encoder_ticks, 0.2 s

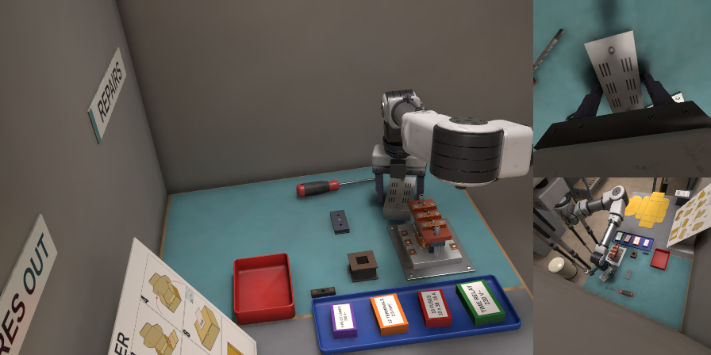R joints -24 104 100 121 -97 -74 -165, 582 -242 21, 0 -1 -100, -94 34 0, 74. Torso joints 625. Base. Camera 846 821 785, 2 -85 -53, -99 6 -13
1778,3232,3186,3421,942,1206,175,74,625,0,0,2048

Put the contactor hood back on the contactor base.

1778,3232,3186,3421,942,1206,175,53,625,0,0,2048
